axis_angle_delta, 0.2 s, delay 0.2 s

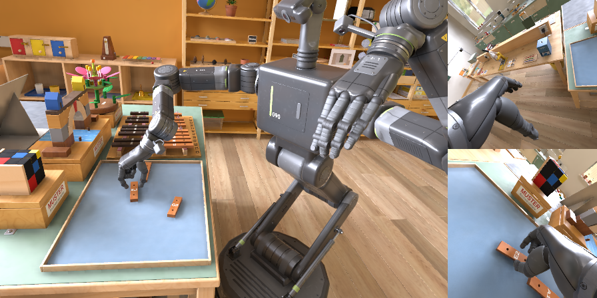R 540 -239 39, -1 0 -100, 90 -43 -1, 17, tips 15 24 124, 15 69 125, 7 43 74, -10 40 66, -22 39 59. L 416 342 402, 0 0 -100, -100 0 0, 96, tips 15 12 123, 21 -106 124, 4 -106 125, -13 -107 122, -28 -104 102. Base. Camera 862 548 586, -60 -67 -44, -76 65 7

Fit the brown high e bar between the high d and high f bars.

right position: 0.0 -0.1 -1.7; gripper: 1.7; thumb: 0.0 0.0 0.0; index: 0.0 0.0 0.0; middle: 0.0 0.0 0.0; ring: 0.0 0.0 0.0; little: 0.0 0.0 0.0
left position: 0.0 0.0 0.0
base: 0.0 0.0 0.0
